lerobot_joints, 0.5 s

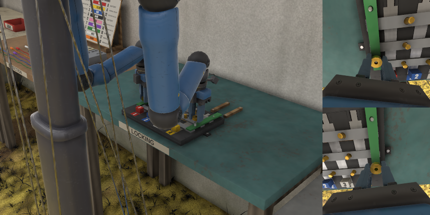R joints -24 1 105 0 -107 -162, 410 -70 72, 0 0 -100, 10 -100 0, 28. L joints 1 -4 108 0 -104 162, 409 224 54, 0 0 -100, -28 -96 0, 27. Torso joints 787. Base. Camera -595 -938 769, 62 65 -44, 73 -69 0
{"right_j1.pos": -23.8, "right_j2.pos": 1.4, "right_j3.pos": 105.4, "right_j4.pos": 0.1, "right_j5.pos": -106.8, "right_j6.pos": -161.8, "right_grip.pos": 30, "left_j1.pos": 1.4, "left_j2.pos": -4.1, "left_j3.pos": 108.1, "left_j4.pos": 0.0, "left_j5.pos": -103.7, "left_j6.pos": 162.1, "left_grip.pos": 29, "t1.pos": 786.7, "forward.pos": 0.0, "left.pos": 0.0, "turn_left.pos": 0.0}

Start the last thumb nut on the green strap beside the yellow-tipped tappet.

{"right_j1.pos": -24.0, "right_j2.pos": 1.3, "right_j3.pos": 104.9, "right_j4.pos": 0.1, "right_j5.pos": -106.1, "right_j6.pos": -161.6, "right_grip.pos": 1, "left_j1.pos": 1.4, "left_j2.pos": -4.1, "left_j3.pos": 108.1, "left_j4.pos": -0.1, "left_j5.pos": -103.7, "left_j6.pos": 162.1, "left_grip.pos": 0, "t1.pos": 786.7, "forward.pos": 0.0, "left.pos": 0.0, "turn_left.pos": 0.0}
